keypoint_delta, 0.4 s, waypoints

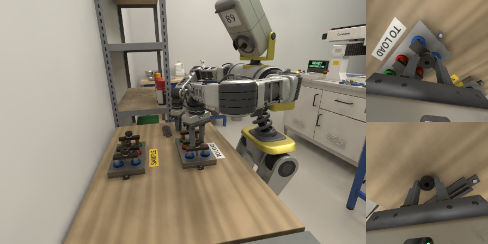R -43 421 1094, 0 100 0, -35 0 -94, 33. L 44 342 729, 0 100 0, -75 0 -66, 40. Base. Camera 440, -1 33 94, 100 4 0

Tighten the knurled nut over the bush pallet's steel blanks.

R500500500497500490504500509 L501500499547500472451500528 B500500500
